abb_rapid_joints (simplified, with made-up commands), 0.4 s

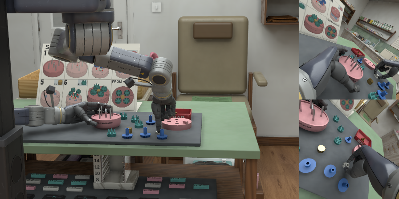R joints -24 78 111 103 -34 -74 -97, 469 -345 34, 0 0 -100, 100 4 0, 4, tips 15 33 124, 16 62 125, 6 43 75, -10 40 66, -21 39 60. L joints 8 27 -45 60 116 -30 -28, 539 -138 52, -12 -96 -26, -97 17 -18, 96, tips 15 21 118, 21 -115 119, 4 -115 120, -12 -116 116, -28 -111 97. Torso joints 618. Base. Camera -1136 -505 485, 97 12 -22, 12 -99 -1
T_ROB_R: MoveAbsJ [-23.9,78.0,110.7,103.2,-34.3,-74.2,-97.4], v10, fine, tool0;
T_ROB_R: g_MoveTo 4.3;
T_ROB_R: Set_thumb [15.4,33.2,124.0];
T_ROB_R: Set_index [15.7,61.7,125.1];
T_ROB_R: Set_middle [6.5,43.4,74.7];
T_ROB_R: Set_ring [-10.0,40.1,66.4];
T_ROB_R: Set_little [-20.9,38.7,59.7];
T_ROB_L: MoveAbsJ [8.0,26.9,-45.4,59.9,115.6,-29.9,-28.1], v10, fine, tool0;
T_ROB_L: g_MoveTo 96.0;
T_ROB_L: Set_thumb [14.7,20.6,117.7];
T_ROB_L: Set_index [21.1,-115.0,119.1];
T_ROB_L: Set_middle [4.1,-115.0,120.5];
T_ROB_L: Set_ring [-12.5,-115.5,116.5];
T_ROB_L: Set_little [-27.7,-111.1,97.5];
Set_torso [618.3];
Set_base [0.0,0.0,0.0];

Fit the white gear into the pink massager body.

T_ROB_R: g_MoveTo 0.7;
T_ROB_R: Set_thumb [15.4,36.1,124.0];
T_ROB_R: Set_index [16.1,57.7,124.4];
T_ROB_R: Set_middle [6.3,43.5,73.8];
T_ROB_R: Set_ring [-10.0,40.1,65.4];
T_ROB_R: Set_little [-21.3,38.7,59.7];
T_ROB_L: Set_thumb [14.6,20.8,117.6];
T_ROB_L: Set_index [20.9,-115.1,118.8];
T_ROB_L: Set_ring [-12.4,-115.5,116.4];
T_ROB_L: Set_little [-27.9,-112.3,96.4];
